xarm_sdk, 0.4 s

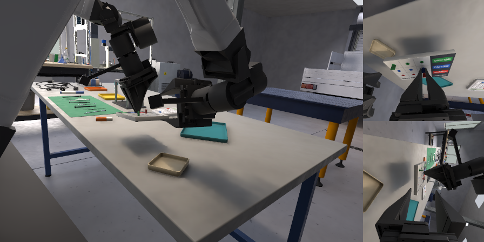R 442 -176 136, 22 92 -33, 13 31 94, 59. L 454 -47 104, 38 -26 -89, 27 95 -16, 9. Camera 84 -553 241, 73 64 -26, 68 -73 9
right.set_servo_cartesian([442.5, -176.1, 135.7, 109.1, -2.8, 165.6])
right.set_gripper_position(669)
left.set_servo_cartesian([454.1, -47.4, 104.3, -169.8, 25.5, 168.4])
left.set_gripper_position(100)

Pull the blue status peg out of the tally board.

right.set_servo_cartesian([440.3, -159.0, 127.2, 106.2, -1.5, 165.7])
left.set_servo_cartesian([455.3, -45.9, 124.9, -164.3, 25.8, 169.6])
left.set_gripper_position(47)
